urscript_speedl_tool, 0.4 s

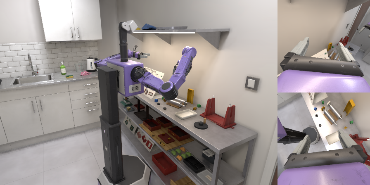R 313 321 1331, -12 82 56, 98 0 20, 94. L 87 256 1876, 96 7 -29, -29 7 -95, 94. Base. Camera 691, -1 33 94, 100 2 0

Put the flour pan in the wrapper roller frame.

speedl(in_tool([-0.002, -0.001, -0.001, 0.00, 0.00, 0.00]), a=5) # right
rq_move(0) # right
speedl(in_tool([0.000, 0.000, 0.001, 0.00, 0.00, 0.00]), a=5) # left
rq_move(0) # left
set_base([0.000, 0.000, 0.362])
